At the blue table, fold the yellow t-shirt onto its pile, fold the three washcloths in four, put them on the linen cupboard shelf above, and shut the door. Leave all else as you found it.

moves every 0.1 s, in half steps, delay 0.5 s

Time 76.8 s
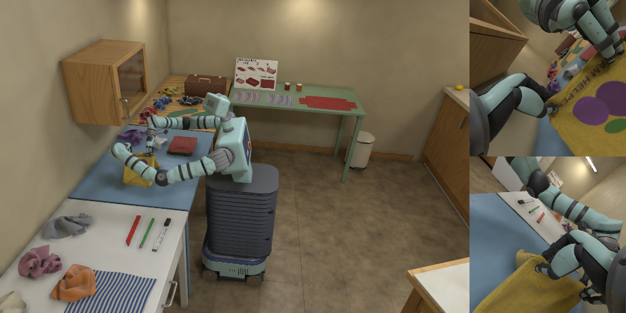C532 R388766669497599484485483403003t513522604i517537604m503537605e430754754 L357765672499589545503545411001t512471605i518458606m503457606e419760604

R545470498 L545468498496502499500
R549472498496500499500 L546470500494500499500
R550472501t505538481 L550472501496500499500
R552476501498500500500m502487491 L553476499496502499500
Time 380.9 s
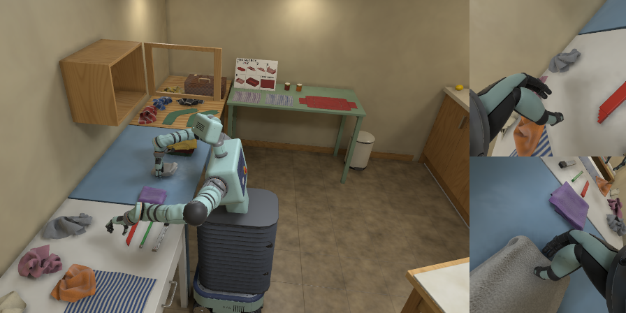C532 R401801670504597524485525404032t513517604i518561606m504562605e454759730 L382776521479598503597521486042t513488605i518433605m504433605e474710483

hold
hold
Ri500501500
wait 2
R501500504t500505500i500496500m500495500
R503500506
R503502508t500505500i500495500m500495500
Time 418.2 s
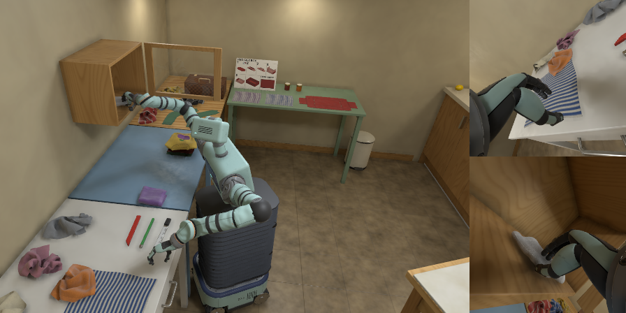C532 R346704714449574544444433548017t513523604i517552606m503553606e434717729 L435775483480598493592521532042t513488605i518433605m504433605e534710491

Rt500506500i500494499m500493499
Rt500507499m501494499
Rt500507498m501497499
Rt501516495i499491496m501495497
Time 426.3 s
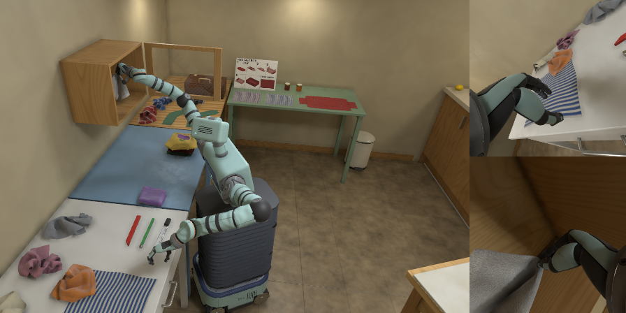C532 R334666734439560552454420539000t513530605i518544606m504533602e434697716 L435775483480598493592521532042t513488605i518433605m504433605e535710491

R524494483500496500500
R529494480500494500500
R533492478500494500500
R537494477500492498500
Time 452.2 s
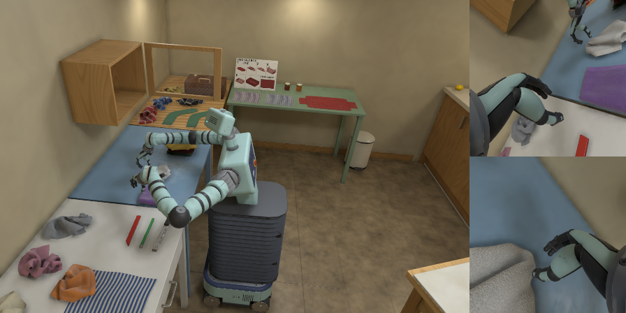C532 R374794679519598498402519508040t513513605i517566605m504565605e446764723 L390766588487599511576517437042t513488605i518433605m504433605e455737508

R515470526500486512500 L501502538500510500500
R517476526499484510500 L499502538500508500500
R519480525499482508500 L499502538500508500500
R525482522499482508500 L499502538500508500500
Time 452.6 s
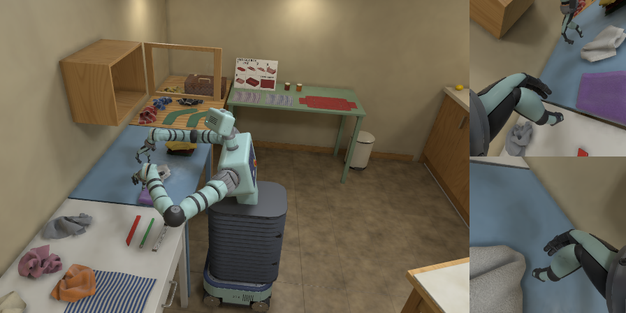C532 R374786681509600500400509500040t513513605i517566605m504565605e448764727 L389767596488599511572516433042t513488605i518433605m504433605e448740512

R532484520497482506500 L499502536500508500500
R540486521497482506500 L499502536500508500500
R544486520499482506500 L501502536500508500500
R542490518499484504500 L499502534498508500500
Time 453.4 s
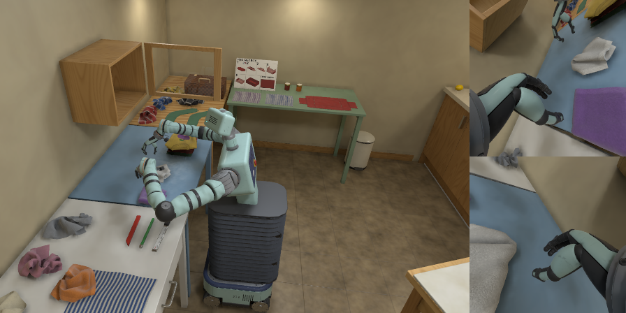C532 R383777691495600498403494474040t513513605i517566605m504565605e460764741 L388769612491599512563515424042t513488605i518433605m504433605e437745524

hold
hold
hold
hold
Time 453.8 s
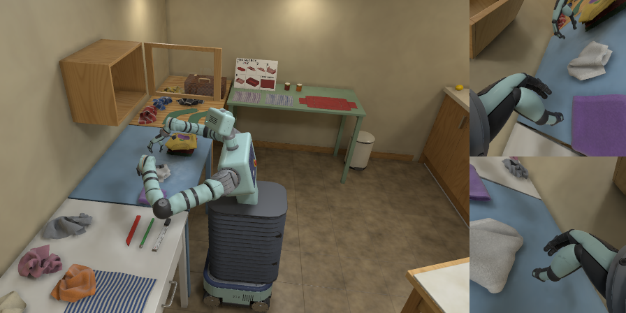C532 R390776694492600496407491465040t513513605i517566605m504565605e468765747 L388770619492599511559513420042t513488605i518433605m504433605e434746529

hold
L503496496
hold
L502498498
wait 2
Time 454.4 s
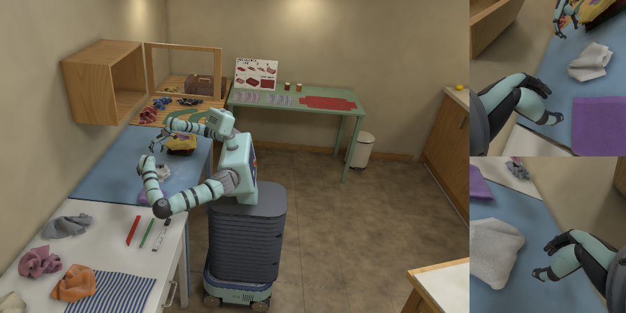C532 R391776695492600497407491463040t513513605i517566605m504565605e468765747 L388770620492599512559514420042t513488605i518433605m504433605e434747530

B500500501
B502501508
B505502521
B508503536
L499500496500500500500 B510505549
L501498496 B512506559
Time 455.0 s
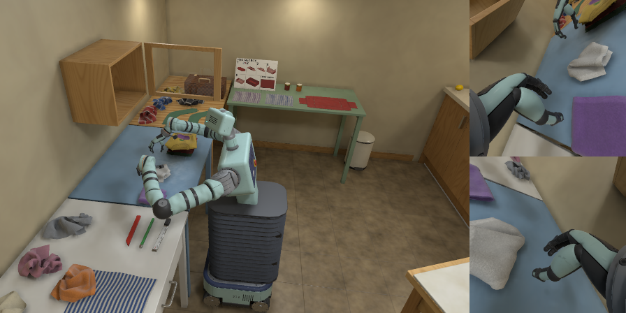C532 R391776695492600497407491464040t513513605i517566605m504565605e468765747 L388771619492599512559514420042t513488605i518433605m504433605e434747529

B514507566
B515507570
B514507570
B513507566
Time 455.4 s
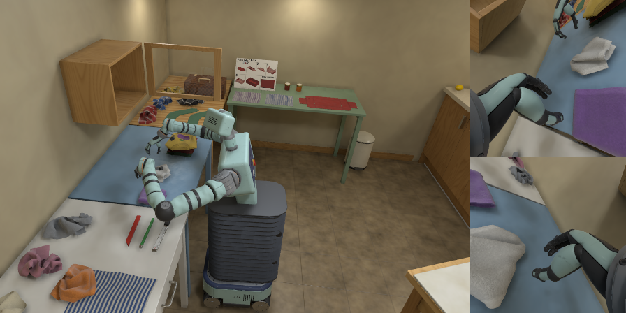C532 R386775686492600496410491458040t513513605i517566605m504565605e459765743 L387770610491599511563514424042t513488605i518433605m504433605e438747523

B513506559
B511505549
B507503536
B504502522
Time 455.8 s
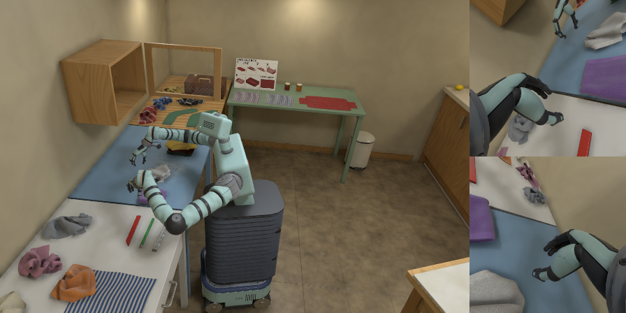C532 R370776654493600495420491441040t513513605i517566605m504565605e431764724 L386770580489599509577514438042t513488605i518433605m504433605e454746505

hold
hold
hold
hold
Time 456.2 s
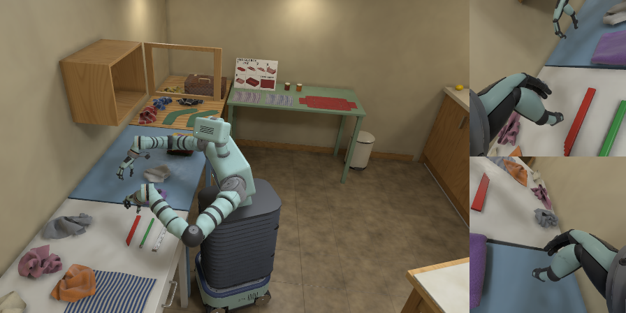C532 R363776622494600494432491427040t513513605i517566605m504565605e410764702 L392771552488599507587514453042t513488605i518433605m504433605e472746491

hold
hold
hold
hold
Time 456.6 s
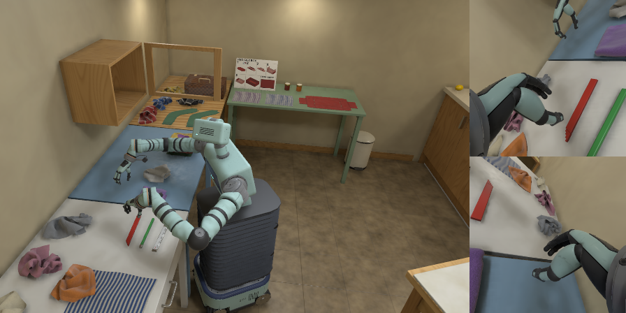C532 R362775615494600493435491425040t513513605i517566605m504565605e406764697 L394770546487599507589514456042t513488605i518433605m504433605e476746488

R508496499500498500500t500504500i501496500m500496500
R517498496502496498500t500506500m500498500
R529500492504492497500t501518497i500489498m500495499
R540500487506486497500t500504500i500497500m500499500
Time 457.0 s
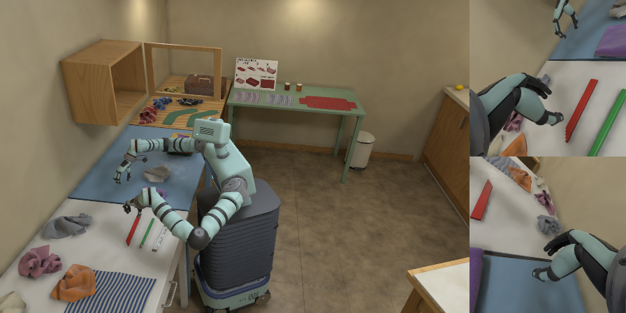C532 R362776615494600493435491425040t513513605i517566605m504565605e406765697 L394771546488599507589514456042t513488605i518433605m504433605e476747488

R547502484509484495500t500496500i500501500
R551504483509482495500
R551506483509482493500
R548508484509482493500
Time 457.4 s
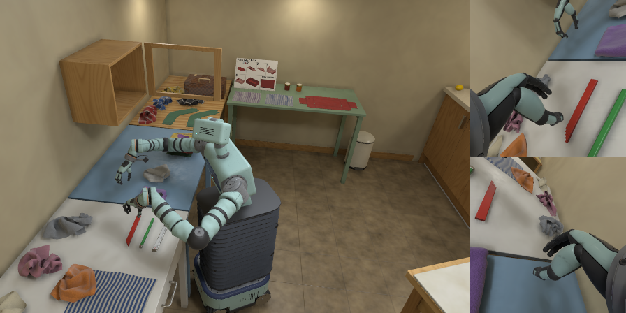C532 R364776615495600494436493423032t513518605i518562605m504563605e406764698 L394770547488599507589514456042t513488605i518433605m504433605e476746488

R547510484509482495500
R545514484509484495500
R545514484509484493500
R543516483509482493500
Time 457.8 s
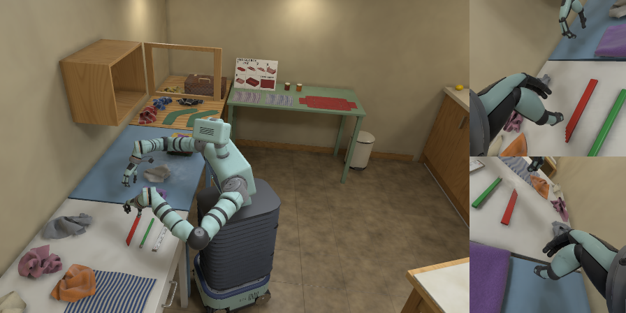C532 R374777611499600500446500416031t513518604i518561605m504562605e405763697 L394770547488599507589514456042t513488605i518433605m504433605e476746488

R541522483509482495500e494516473
R538528485510484497500e495520473
R534532486510484497500
R530530488508486497500
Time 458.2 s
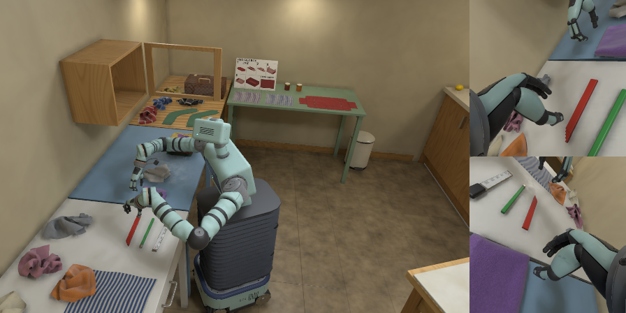C532 R384781608503600508458508410032t513517604i518561605m504562605e403762694 L394770547488599507589514456042t513488605i518433605m504433605e476746488

R521524491506490497500
R513514494504494499500
hold
R504498501
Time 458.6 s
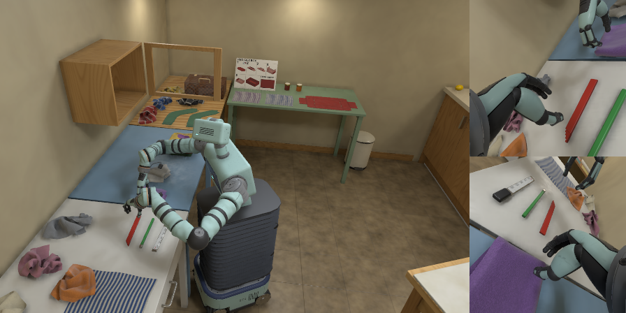C532 R393786604504599516470516406032t513517604i518561605m504562605e402764689 L394770547488599507589514456042t513488605i518433605m504433605e476747488

hold
hold
hold
hold
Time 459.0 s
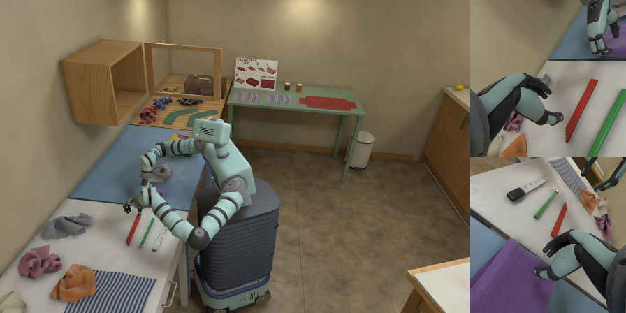C532 R396792603505598521477521405032t513517604i518561605m504562605e401766686 L394770547488599507589514456042t513488605i518433605m504433605e476746488

hold
R500498500
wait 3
R502500500
R502504500
R502510498500498498500
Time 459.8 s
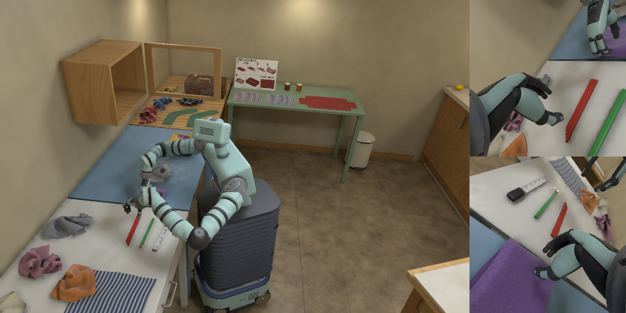C532 R396792602505598520477521405032t513517604i518561605m504562605e401767685 L394770547488599507589514456042t513488605i518433605m504433605e476747488

R502512498
R502514500502498500500
R502516500502498500500
R502516498502498500500
R502516498502498500500
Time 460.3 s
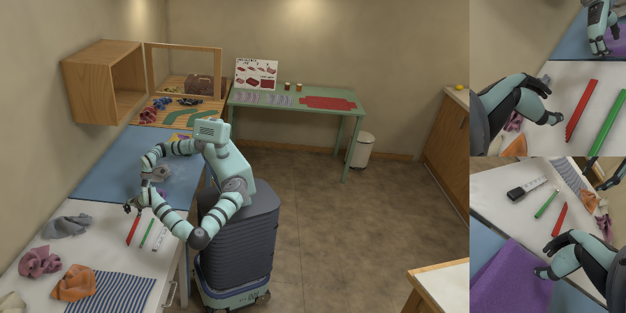C532 R396793602505598520477521405032t513517604i518561605m504562605e402767685 L394770547488599507589514456042t513488605i518433605m504433605e476747488

R502514498502498500500
R502514500502498500500
R502510500
R502506500
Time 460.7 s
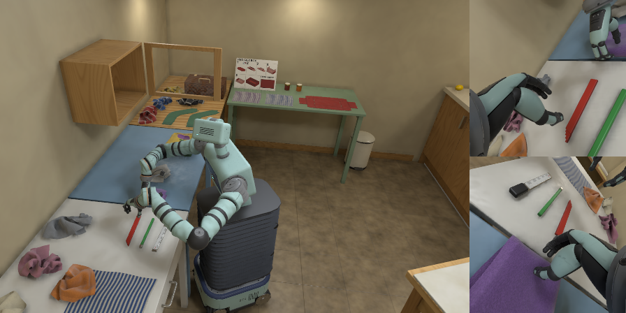C532 R396797602505597522479522405032t513517604i518561605m504562605e402769685 L394770547488599507589514456042t513488605i518433605m504433605e476747488

hold
hold
hold
hold
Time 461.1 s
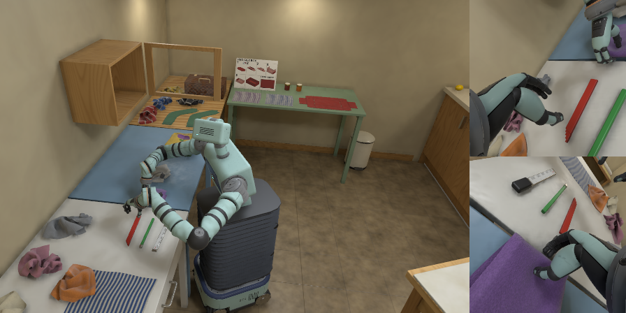C532 R396801602505597523480524405032t513517604i518561605m504562605e403771684 L394770546488599507589514456042t513488605i518433605m504433605e476746488

hold
R502500502t500505500i500496500m500495500
R501500504
R503500506i500496500m500495500
R503500506t500504500i500496500m500495500e506510501
Rt500504500i500496500m500495500
R501498506t500504500i500496500m500495500
R503500506t500504500i500495500m500495500
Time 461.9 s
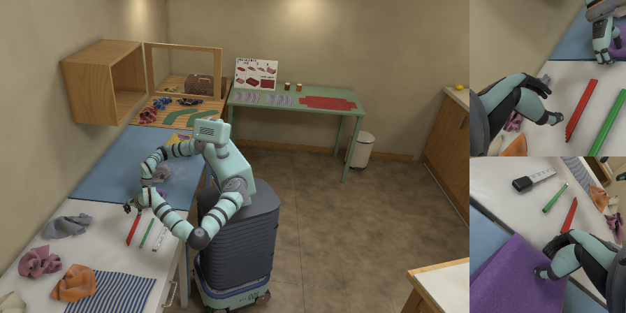C532 R396801602505597523480524405031t513517604i518561605m504561605e403772684 L394770546488599507589514456042t513488605i518433605m504433605e476747488

R503500506t500504500i500495500m500495500
R503500506t500504500i500495500m500494500
R503500508t500505500i500495500m500494500
Rt500506500i500494500m500493499
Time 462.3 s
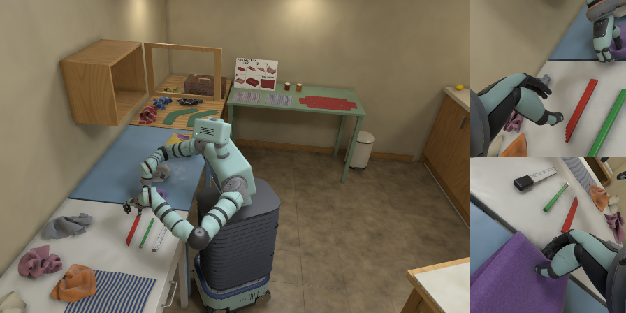C532 R397802603505597523480524405020t513522604i518555605m504554605e404773685 L394770547488599507589514456042t513488605i518433605m504433605e476746488

R501500506t500502500i500493500m500493499
R501500506i500492499m500492499
Rt501502499i499491498m500492499
Rt501510498m500496498
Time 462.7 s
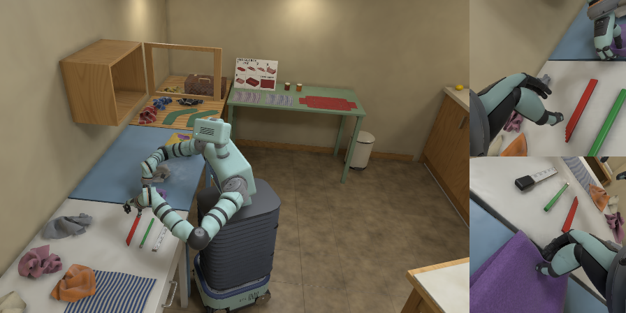C532 R397801604505597523480524405014t512524605i518551606m504550606e404773686 L394770546488599507589514456042t513488605i518433605m504433605e476746488

Rt502519495i499490496m500495496
Rt503526492i498487494m500494495
Rt503526491i498487494m501493496
hold
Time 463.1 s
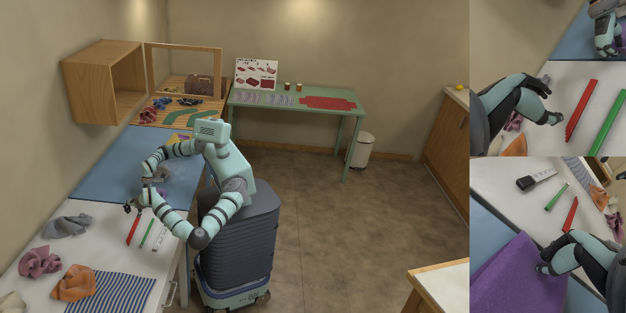C532 R397801604505597523480524405010t512523606i519546607m504545607e405773687 L394770546488599507589514456042t513488605i518433605m504433605e476746488

hold
hold
hold
R502496502
